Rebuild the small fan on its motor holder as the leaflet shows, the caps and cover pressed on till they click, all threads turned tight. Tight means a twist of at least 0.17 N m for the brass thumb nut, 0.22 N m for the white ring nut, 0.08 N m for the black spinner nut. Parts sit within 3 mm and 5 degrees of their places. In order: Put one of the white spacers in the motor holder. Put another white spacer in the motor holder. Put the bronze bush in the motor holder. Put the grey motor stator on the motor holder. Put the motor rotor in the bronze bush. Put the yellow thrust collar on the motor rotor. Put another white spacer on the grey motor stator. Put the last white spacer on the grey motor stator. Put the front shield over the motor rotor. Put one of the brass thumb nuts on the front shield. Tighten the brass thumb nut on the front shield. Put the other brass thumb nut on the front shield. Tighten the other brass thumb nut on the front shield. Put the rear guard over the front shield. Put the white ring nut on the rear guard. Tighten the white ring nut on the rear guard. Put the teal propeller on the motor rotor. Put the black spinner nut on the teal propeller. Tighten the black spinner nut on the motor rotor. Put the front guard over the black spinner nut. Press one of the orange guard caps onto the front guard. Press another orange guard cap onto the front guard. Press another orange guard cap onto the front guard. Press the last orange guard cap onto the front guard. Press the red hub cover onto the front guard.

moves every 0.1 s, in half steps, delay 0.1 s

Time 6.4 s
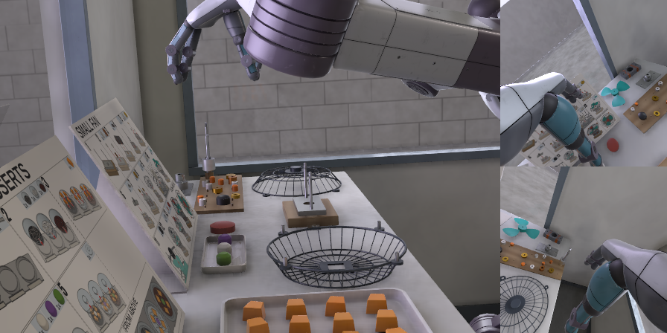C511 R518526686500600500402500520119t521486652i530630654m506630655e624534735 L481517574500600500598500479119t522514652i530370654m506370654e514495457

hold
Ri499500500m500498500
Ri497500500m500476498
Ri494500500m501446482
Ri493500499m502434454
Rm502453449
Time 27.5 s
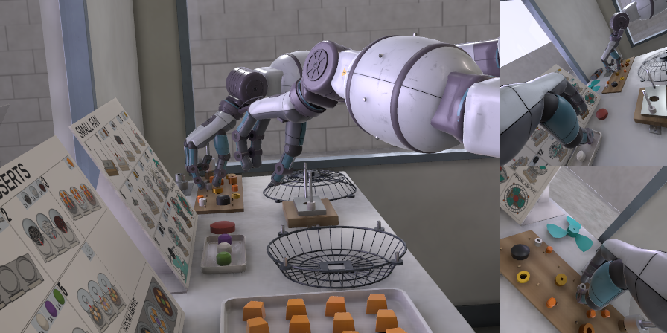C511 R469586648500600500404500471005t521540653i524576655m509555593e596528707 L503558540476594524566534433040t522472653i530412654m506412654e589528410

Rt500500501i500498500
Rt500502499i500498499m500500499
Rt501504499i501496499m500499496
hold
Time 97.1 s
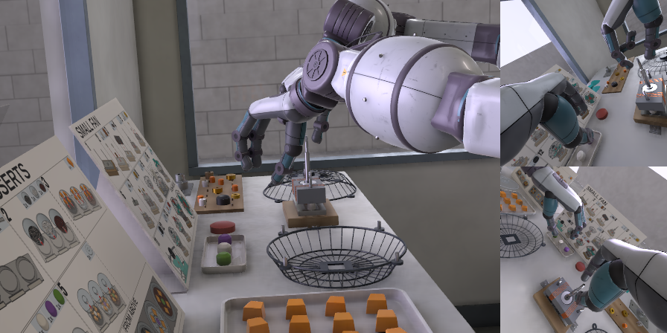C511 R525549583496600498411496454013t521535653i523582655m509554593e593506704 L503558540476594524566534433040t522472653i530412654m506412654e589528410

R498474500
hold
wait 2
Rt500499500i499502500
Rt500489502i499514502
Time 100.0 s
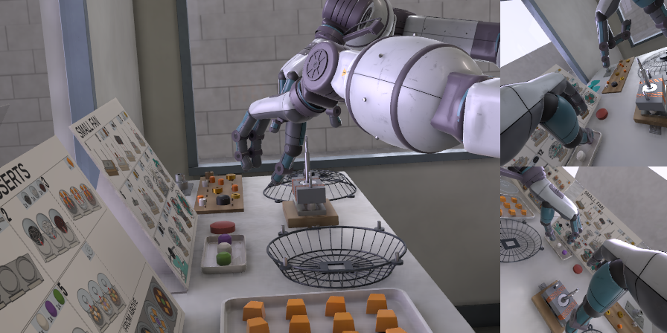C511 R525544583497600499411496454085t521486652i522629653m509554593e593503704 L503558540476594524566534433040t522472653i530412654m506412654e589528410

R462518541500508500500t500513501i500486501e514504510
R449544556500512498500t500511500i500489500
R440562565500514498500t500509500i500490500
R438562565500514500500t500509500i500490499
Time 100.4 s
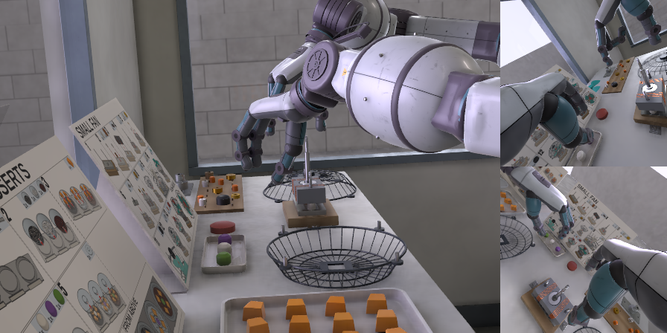C511 R518547590497600499409497458063t521500654i521613655m509554593e595505706 L503558540476594525566534433040t522472653i530412654m506412654e590528410

R438560565502512502500t500509500i500489493
R440560565502512500500t500509496i502490487e512524512
R440560565500514500500t501509490i503491483e510522508
R440560565500514500500t502509485i503492488e507522507
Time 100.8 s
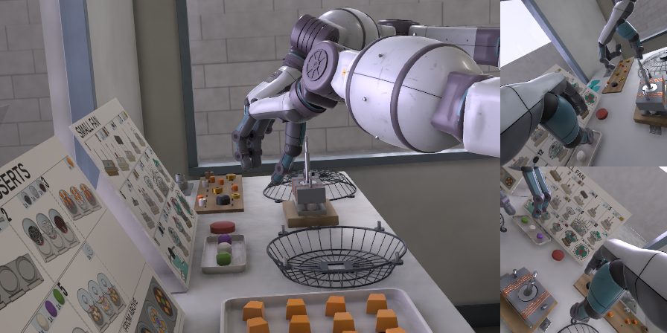C511 R506560603498600499406498466044t521512653i522598647m509554593e597511708 L503558540476594524566534433040t522472653i530412654m506412654e590528410

R438560565500514502500t502508485i502491494e502524502
R438562565502514502500t501507489i501491499e500524502
R442562563500514502500t501508494i501494499e498524498
R449562556500512500500t500510498i500496500
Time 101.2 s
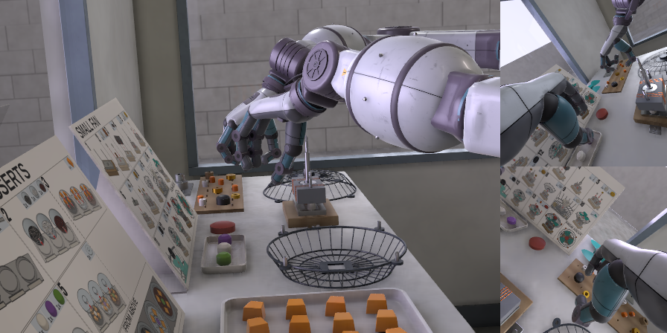C511 R492573617498600500403498477025t524524634i525585636m509554593e597517708 L503558540476594524566534433040t522472653i530412654m506412654e589528410

R464556539500508500500t500498502
R481550520t500499501i501496499m500500498
R493532507t500501499i500499500m499500500
Rt500506498i500501500m500500501
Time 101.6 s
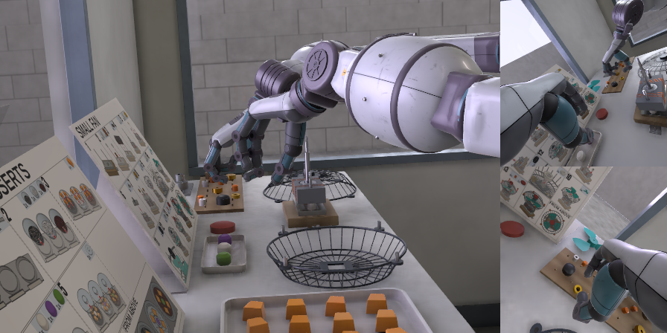C511 R485583624499600499402499481021t524527635i526582635m509554592e597520708 L503558541476594524566534433040t522472653i530412654m506412654e590528410

R500500500500502502500t500506499
Rt500503499i500498499m500500499
Rt501500500i500501500m500501500
Rt500499500i500499500m500501500
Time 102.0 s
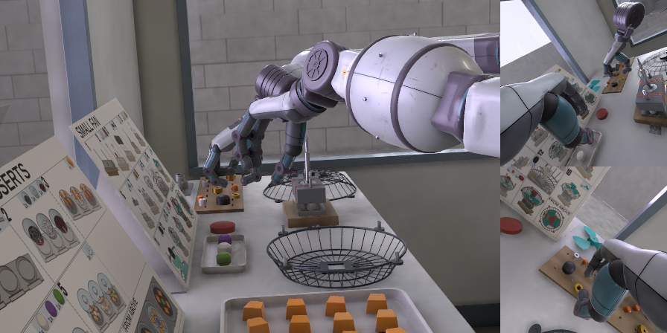C511 R485585624498600500402498482015t524533633i526582635m509554593e597521708 L503558540476594524566534433040t522472653i530412654m506412654e590528410

R500508498t500501500i500501500m500500501
R500522498
R500534498t500501500i500501500
R500534500e498508498
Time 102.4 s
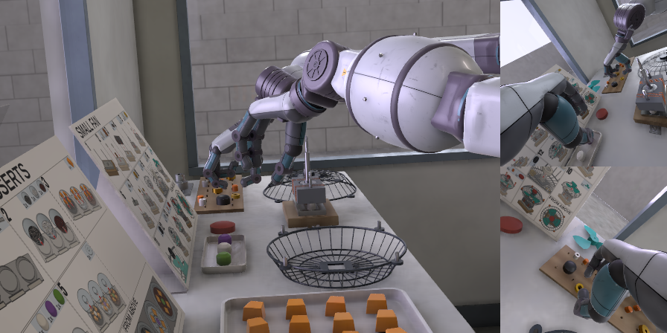C511 R485587624498600500402498482014t524534633i526582635m509554593e597523708 L503558540476594524566534433040t522472653i530412654m506412654e590528410

R500526500
R500512500
hold
hold
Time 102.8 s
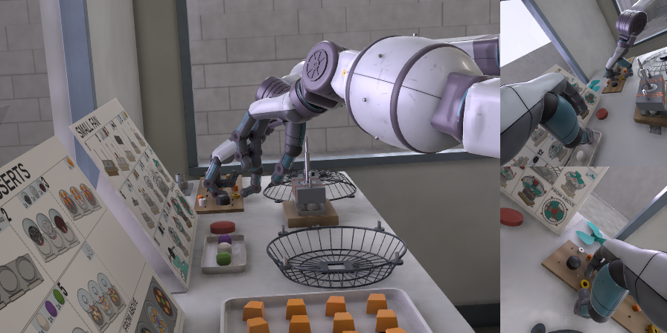C511 R485592624498600500402498482014t524534633i526583635m509554593e596523707 L503558540476594524566534433040t522472653i530412654m506412654e589528410

hold
Rt500503500i500497500
Rt500505500i501496500
Ri501495500
Ri501496500
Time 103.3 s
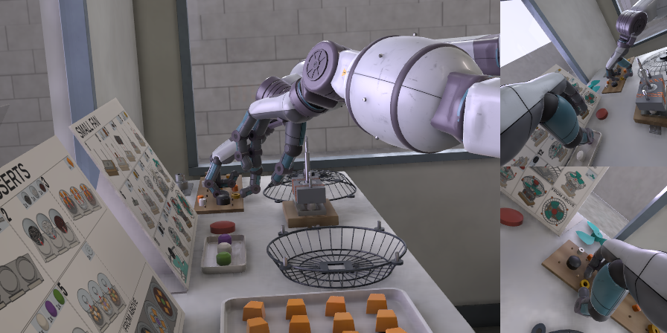C511 R485592624498600500402498482010t524537633i526580635m509554593e596523707 L503558540476594524566534433040t522472653i530412654m506412654e589528410

Ri500496500
Rt500501500i500496500
Rt500502500i500496500
Rt500499500i500499500
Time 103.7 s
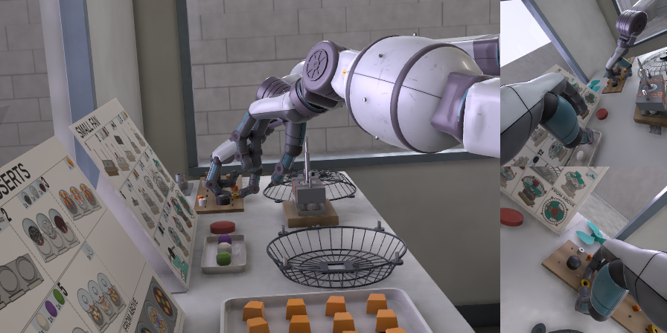C511 R485592624498600500402498482006t524539633i527575635m509554593e596523707 L503558540476594524566534433040t522472653i530412654m506412654e589528410

Rt500501499i500499499m500500497
Rt500502498m500499496
R500494500t500504499i500497499m500499496
R500480500m500500496
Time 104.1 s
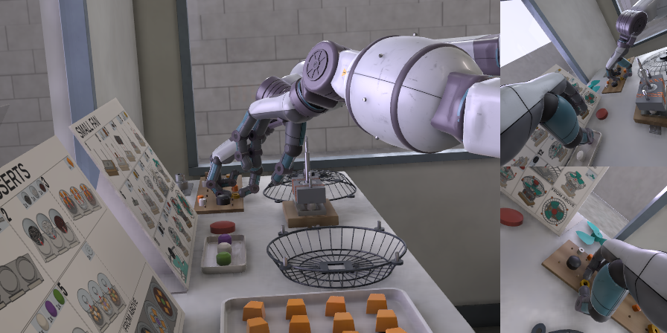C511 R485591624498600500402498482004t524539632i527575635m509554589e596523707 L503558540476594524566534433040t522472653i530412654m506412654e589528410

R500464500m500500496
R500454500t501503499i501497499m500500496
R500460500m500500496
R500476500m500500496
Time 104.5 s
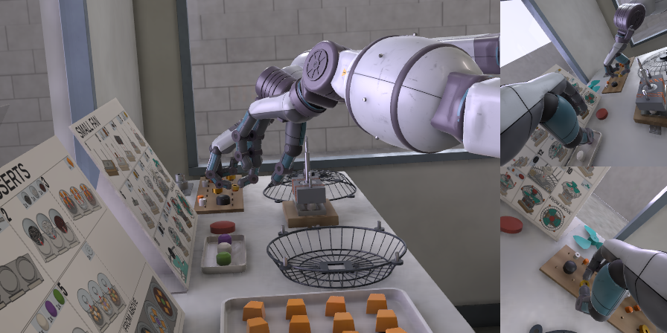C511 R485584624498600500402498482003t524540633i527574635m509554584e597521708 L503558540476594524566534433040t522472653i530412654m506412654e589528410

Ri500497499m500501497
hold
hold
R510478488500498500500e500484500
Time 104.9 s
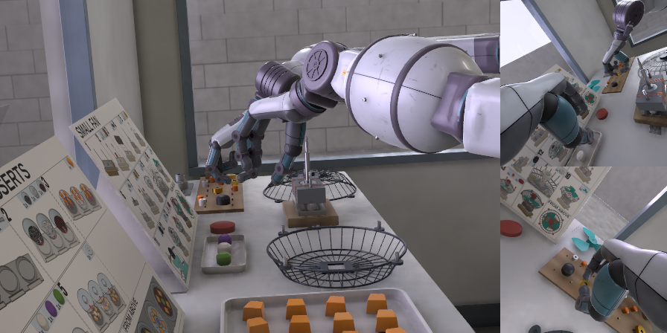C511 R485583624498600500402498482004t525540633i527574635m509555581e597521708 L503558540476594524566534433040t522472653i530412654m506412654e589528410

R524456474502494498500
R542436452502490498500
R558438435501486496500
R567436428501486496500
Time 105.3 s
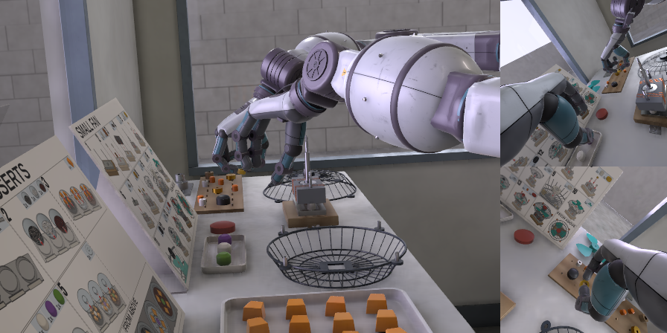C511 R493573616499600500403499476004t525540633i527574635m509555581e597516708 L503558540476594524566534433040t522472653i530412654m506412654e589528410

R568438425501484494500e493468495
R566438426499484494500e490464492
R566436426499484494500
R566434426499486494500
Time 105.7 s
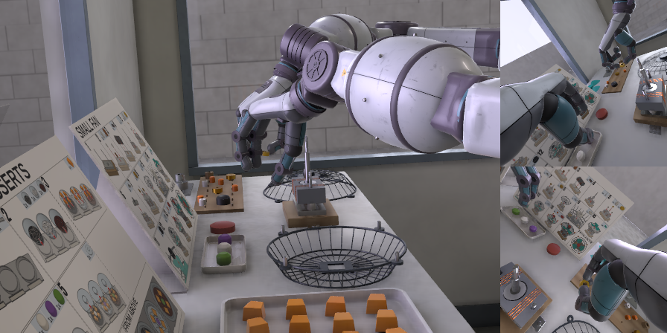C511 R506560602502600501406502466004t525540633i527574635m509555581e595510706 L503558540476594524566534433040t522472653i530412654m506412654e590528410

R568438425499486492500
R566438426499484492500e478464479
R563446430501484494500
R547472445501488496500
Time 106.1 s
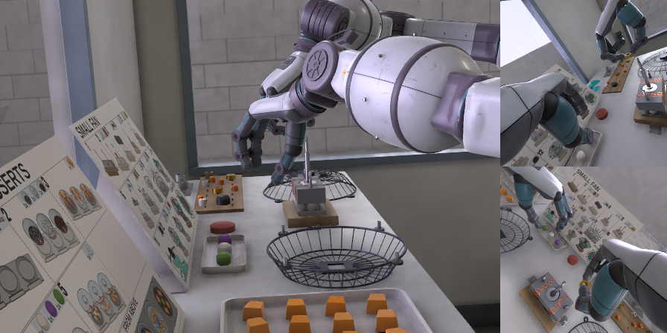C511 R518549589505600501409505458004t525540633i527574635m509555581e592505704 L503558540476594524566534433040t522472653i530412654m506412654e589528410

R532504464499492496500
R513516483
hold
hold
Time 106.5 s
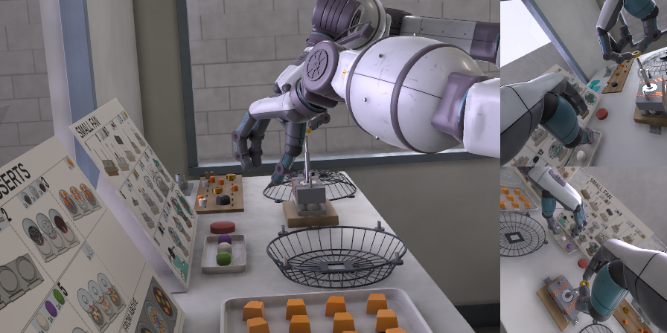C511 R524549583507600502412507454004t525540633i527574635m509555581e589503701 L503558541476594524566534433040t522472653i530412654m506412654e589528410

R502498500
hold
R500502500501500496500
R498506500503500491500
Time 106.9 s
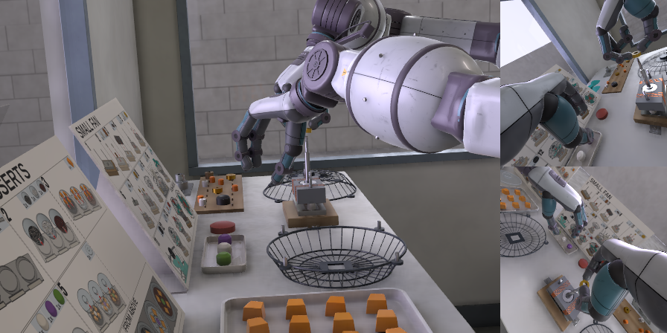C511 R525549583508600502412507454004t525540633i527574635m509555581e589503701 L503558540476594524566534433040t522472653i530412654m506412654e589528410

R498510500502500489500
R500514500
R500522500501500496500
R500530500
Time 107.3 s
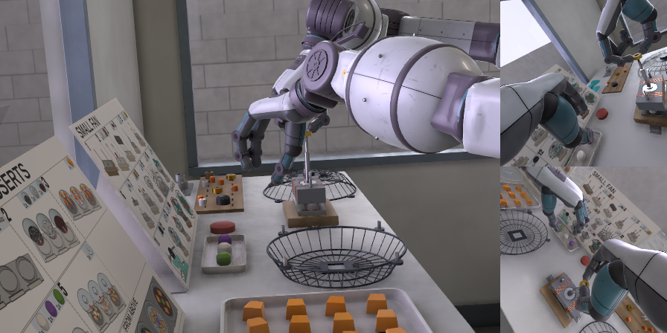C511 R525551583512599503412512454004t525540633i527574635m509555581e588504700 L503558540476594524566534433040t522472653i530412654m506412654e589528410

R500534500e500506502
R500532502e502504502
R500520502e503506504
hold
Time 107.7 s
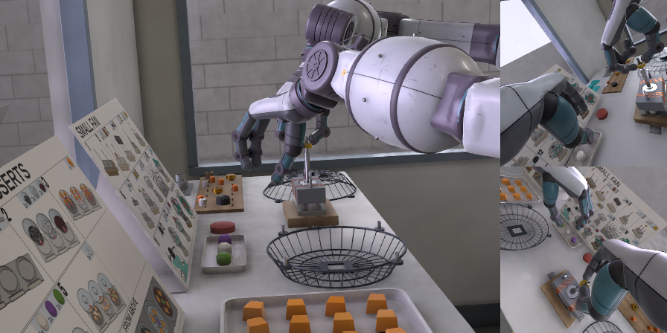C511 R525557583513599503412513454004t525540633i527574635m509555581e587505700 L503558540476594524566534433040t522472653i530412654m506412654e589528410

hold
hold
hold
R500504498
R498506498
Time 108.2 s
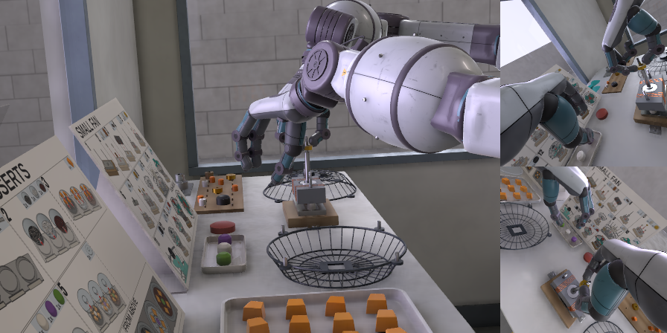C511 R525558583513599503412513454004t525540633i527574635m509555581e587506700 L503558540476594524566534433040t522472653i530412654m506412654e589528410

R498508500
R500508500
hold
R500502500
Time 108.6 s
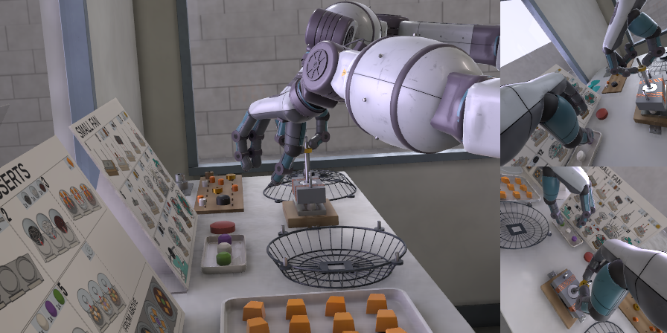C511 R524559583513599503412513454004t525540633i527574635m509555581e587507700 L503558540476594524566534433040t522472653i530412654m506412654e589528410

hold
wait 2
R500522500
R500546500
R502562500
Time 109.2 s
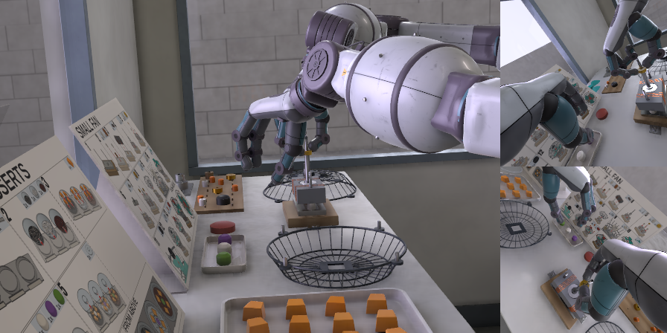C511 R524563583513599503412513454004t525540633i527574635m509555581e587509700 L503558540476594524566534433040t522472653i530412654m506412654e589528410

R500556500e500522502
R500546500e500518502
R500532502e503512504
hold
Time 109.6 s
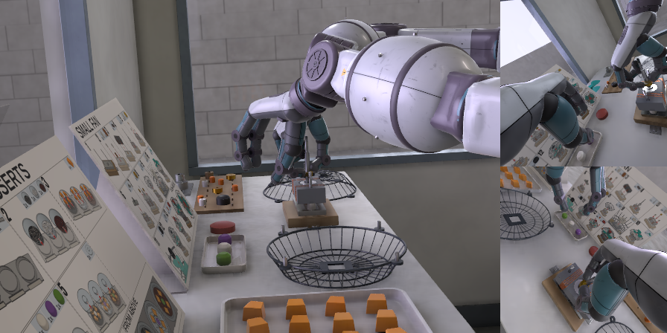C511 R524572583513599503412513454004t525540633i527574635m509555581e587512700 L503558540476594524566534433040t522472653i530412654m506412654e589528410

R500506500
hold
hold
hold
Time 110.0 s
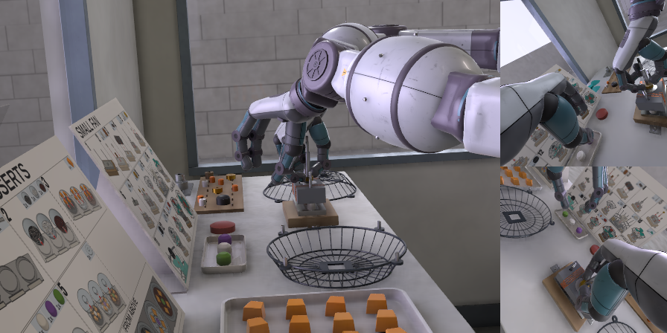C511 R524574583513599503412513454004t525540633i527574635m509555581e587513700 L503558540476594524566534433040t522472653i530412654m506412654e589528410

Rt500502499i501498499
Rt500501500i500499500
Rt500499500i500501500
hold
Rt500498500i500502500
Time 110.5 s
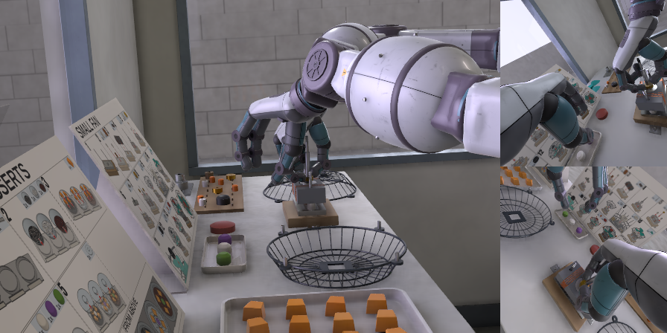C511 R525574583513599503412513454004t524540633i527574635m509555581e587513700 L503558540476594524566534433040t522472653i530412654m506412654e589528410

R500500500t500498500
Rt500495500i499505500m500500501
Rt500495500i499507500m500499505
Rm500500507
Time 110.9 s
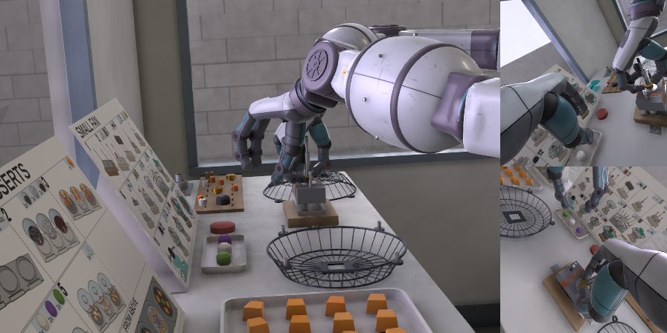C511 R525574583513599503412513454008t524537633i527577635m509555582e587513700 L503558540476594524566534433040t522472653i530412654m506412654e589528410

Rm500500508
Rm500500506
Rm500500504
hold
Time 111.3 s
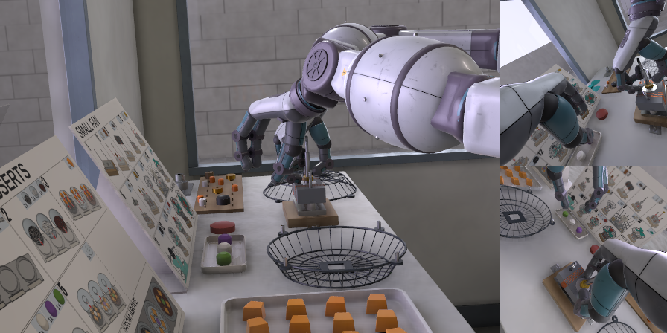C511 R525574583513599503412513454014t524533633i526582635m509554591e587513700 L503558540476594524566534433040t522472653i530412654m506412654e589528410

hold
R500468500m500500501
R500436500
R500406498e502454498
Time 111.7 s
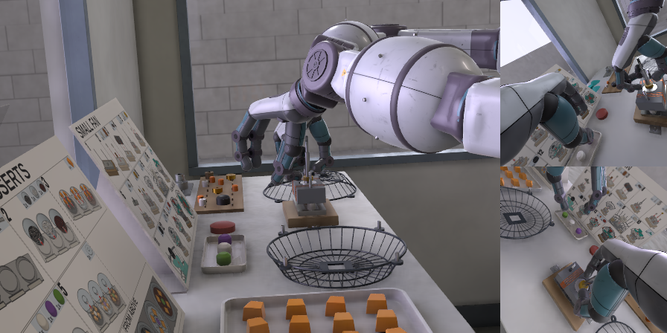C511 R524568583513599503412513454015t524533633i526582635m509554593e587511700 L503558541476594524566534433040t522472653i530412654m506412654e589528410

R500400498e499448492
R500408498
R500432500
R500464500
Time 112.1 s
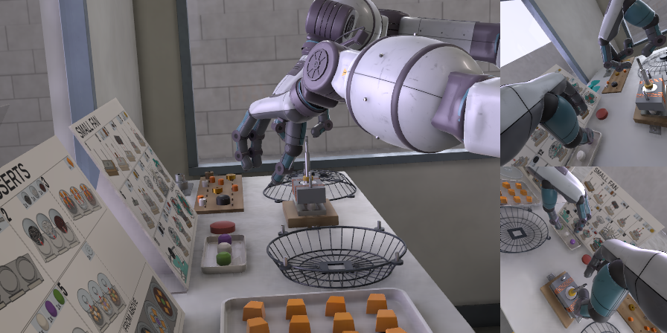C511 R525550583513599503412513454015t524533633i526582635m509554593e588503699 L503558540476594524566534433040t522472653i530412654m506412654e590528410

R500486500
hold
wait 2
Rt500499502i499502503
Rt500493510i497511512
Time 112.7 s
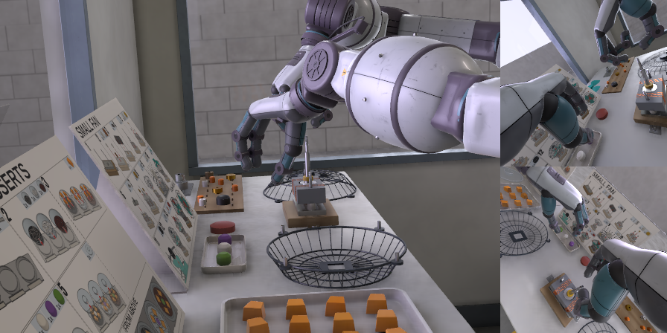C511 R525549583513599503412513454015t524533633i526583635m509554593e587502699 L503558540476594524566534433040t522472653i530412654m506412654e589528410

Rt501480519i496528518
Rt500462517i497538513
Rt498465509i499531504
Rt497475500i501514500
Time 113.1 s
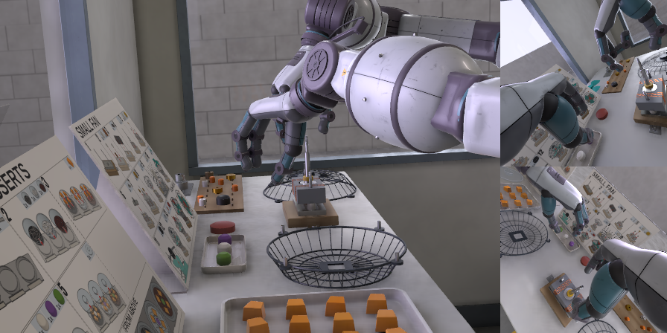C511 R525549583513599503412513454062t525504654i521619654m509554593e587502699 L503558540476594524566534433040t522472653i530412654m506412654e589528410

Rt497489498i500506499
hold
hold
R487496506500498500500t500507501i500497501
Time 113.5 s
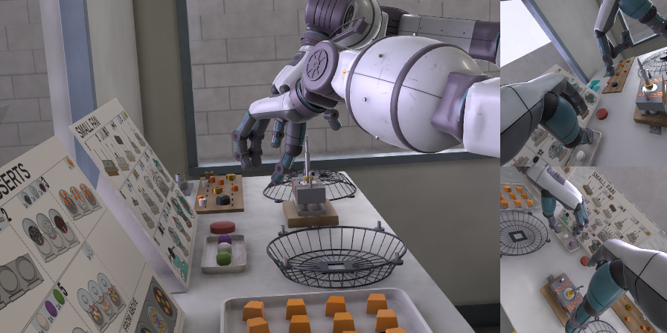C511 R525549583513599503412513454085t521487652i521629653m509554593e587502699 L503558540476594524566534433040t522472653i530412654m506412654e589528410

R472496513500496502500t500511501i500494502
R450514525498492502500t500511501i500491502
R433536534499490504500t500510500i500490501e503526508
R420550542497488505500t500510500i500490500e503532508
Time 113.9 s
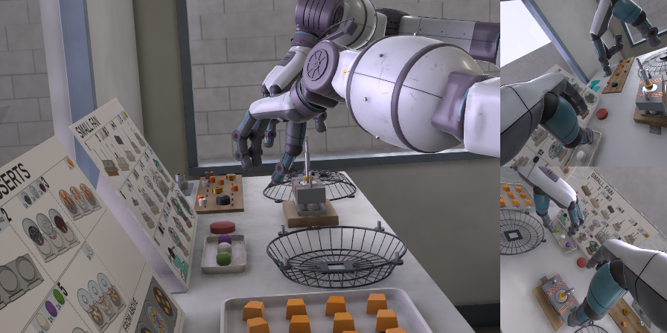C511 R518550586512599503414512450069t521498653i521620655m509554593e587504699 L503558540476594524566534433040t522472653i530412654m506412654e589528410

R416552543497488507500t500511500i500491499e501530504
R416552543497488507500t500511500i500491499e498534502
R418552543497488507500t500511500i500490500e496532499
R418552543497488507500t500510500i500490500
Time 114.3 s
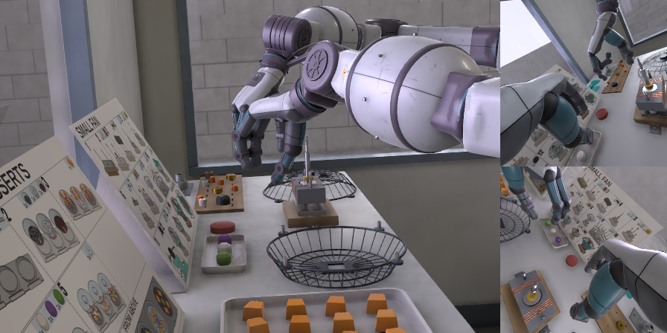C511 R499561595508600502419508442047t521513653i521606654m509554593e587511699 L503558540476594524566534433040t522472653i530412654m506412654e589528410

R418552543499488506500t500510500i500489500
R418552543499488506500t500509500i500489500
R418552541499486506500t500509500i501489500e485530486
R420550540497488509500t500509500i501490500e480528481
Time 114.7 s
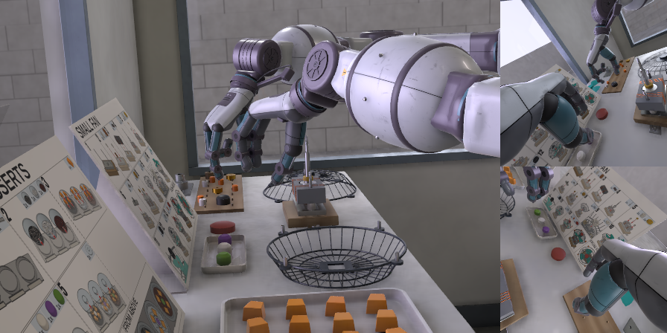C511 R482571603505600501424504435028t521525653i522592655m509554593e583518697 L503558540476594524566534433040t522472653i530412654m506412654e589528410

R426546539499488508500t500509500i501490500
R438538531499492506500t500499500i500499500
R455530522499494504500t500503499i500496499m500500498
R474514513t500501500i500499500m499500500
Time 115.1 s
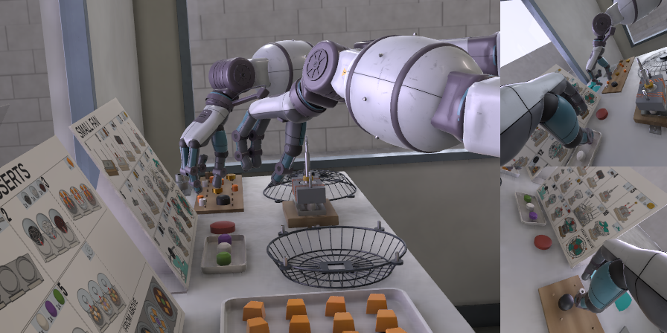C511 R469579610501600500428501430020t521530653i523585654m509554593e580524692 L503558540476594524566534433040t522472653i530412654m506412654e590528410

R491504506500498502500t500504500i500496500m500500501
Rt500504500m500500501
Rt500501500i500499500
Rt500505499i500496499m500500497
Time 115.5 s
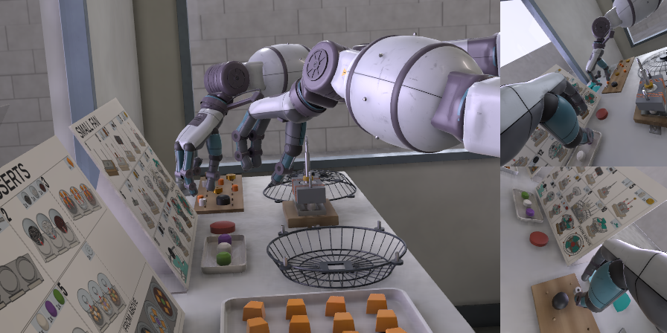C511 R468580610500600500429500430014t521534653i523582654m509554593e579524692 L503558540476594524566534433040t522472653i530412654m506412654e590528410

Rt500502500i500498500m500501500
Rm500500499
Rt500499501i500502501m500500502
Rt500501500i500499500m500500501
Rt500499500i500500501
Rt500499500i500499500
Rt500499500
hold
R500508498
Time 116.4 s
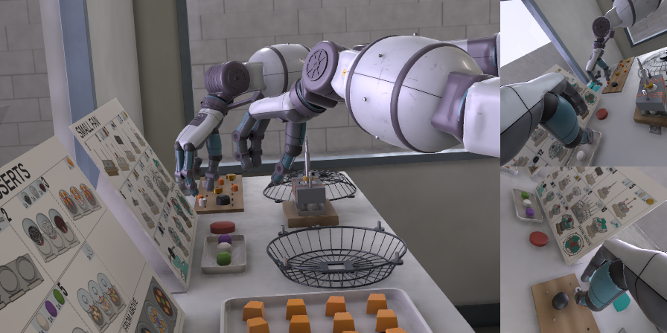C511 R468580610500600500429500430011t521535653i523580655m509554593e579524692 L503558540476594524566534433040t522472653i530412654m506412654e590528410

R500522498
R500530500
R498530502
R498522502
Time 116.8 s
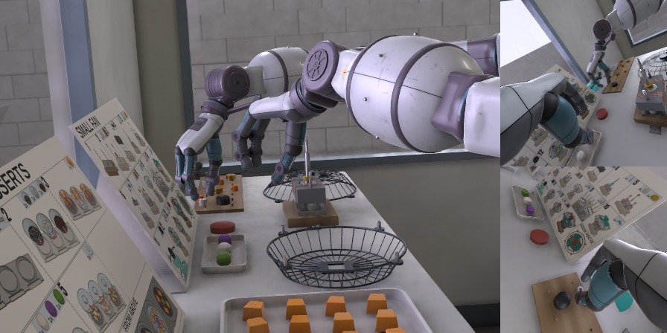C511 R468584610500600500429500430011t521535653i523580655m509555593e579527692 L503558540476594524566534433040t522472653i530412654m506412654e590528410

R500510500
hold
Ri500501500
hold
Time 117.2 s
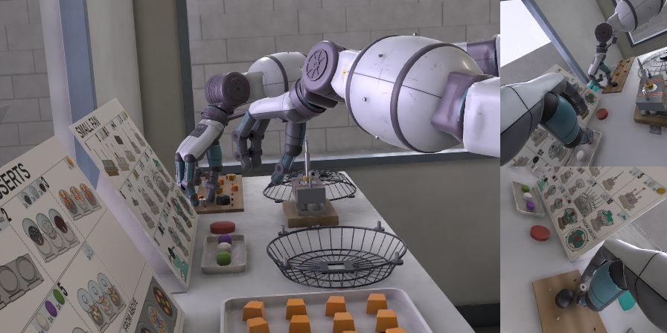C511 R468586610500600500429500430011t521535653i523580655m509555593e579527692 L503558540476594524566534433040t522472653i530412654m506412654e590528410

Rt500502500i500498500
Rt500505500i500495500
hold
Rt500505500i501495500
Rt500504500i501495500
Rt500504500i501495500
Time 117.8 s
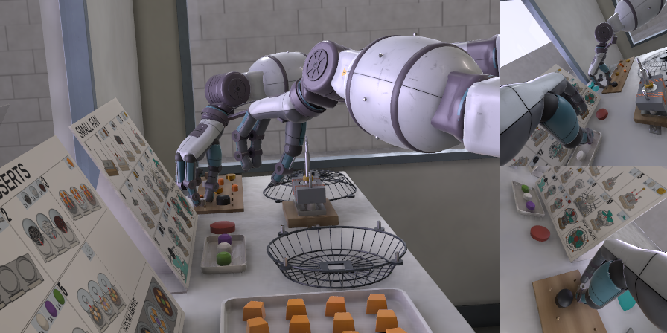C511 R468586610500600500429500430004t522540653i524575655m509555593e579527692 L503558540476594524566534433040t522472653i530412654m506412654e590528410

Rt500501499i500498499
Rt500505498i500495498m500500497
R500498500m500499496
R500486500t501506499m500499496e500488502
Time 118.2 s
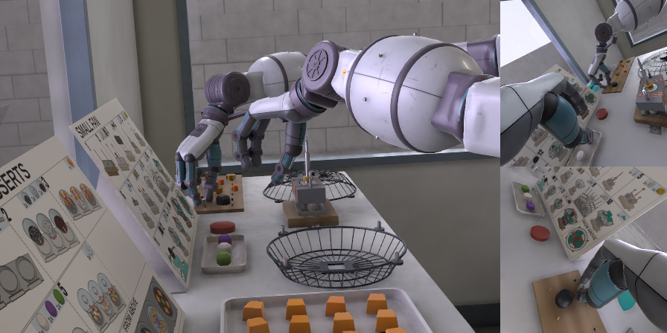C511 R468586610500600500429500430002t521542653i524573655m509555591e579527692 L503558540476594524566534433040t522472653i530412654m506412654e590528410

R500470500i501495499m500500496e500482502
R500456500m500500496e500478502
R500456498m500500496e498478500
R500472500e498484500
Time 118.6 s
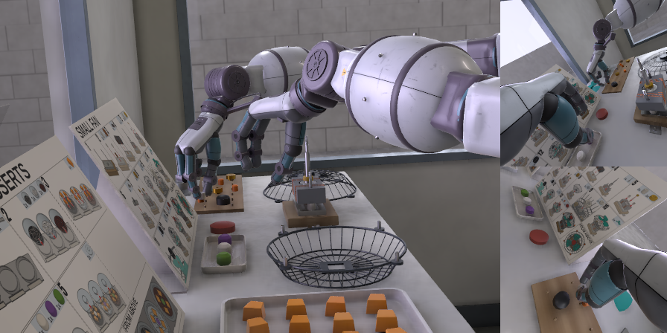C511 R467581610500600500429500430001t522542653i524573655m509554587e579524692 L503558540476594524566534433040t522472653i530412654m506412654e590528410

Rm500500496e500496500
R500500500
hold
Rm500501498
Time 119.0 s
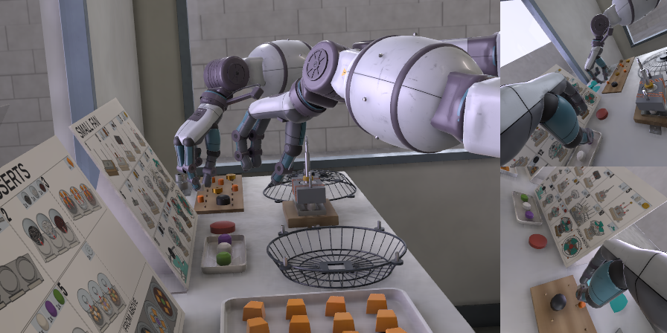C511 R467577610500600500429500430001t522542653i524573655m509554582e579523692 L503558541476594524566534433040t522472653i530412654m506412654e589528410

hold
R504496497
R514478489500502500500
R530456476500504500500
R554444460500508500500
